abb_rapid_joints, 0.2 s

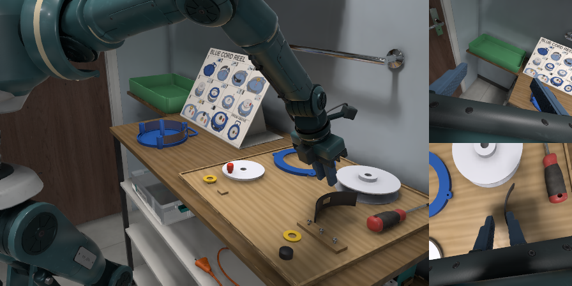R joints 48 115 -94 94 -82 23 22, 222 -702 85, 32 -27 -91, -66 -75 -1, 22. L joints 30 81 -2 137 -111 57 36, 450 265 418, 87 -32 -38, -35 -94 -1, 110. Torso joints 382. Base. Camera -541 -697 459, 88 30 -38, 32 -95 0
T_ROB_R: MoveAbsJ [47.6,114.7,-93.6,93.6,-82.4,23.4,21.5], vmax, fine, tool0;
T_ROB_R: g_MoveTo 22.4;
T_ROB_L: MoveAbsJ [30.2,81.0,-2.1,137.0,-111.2,56.9,35.6], vmax, fine, tool0;
T_ROB_L: g_MoveTo 110.0;
Set_torso [382.0];
Set_base [0.0,0.0,0.0];

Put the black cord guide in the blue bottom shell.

T_ROB_R: MoveAbsJ [47.9,114.1,-94.8,92.5,-81.3,22.6,20.0], vmax, fine, tool0;
T_ROB_L: MoveAbsJ [30.1,81.0,-2.0,137.0,-111.2,56.9,35.7], vmax, fine, tool0;
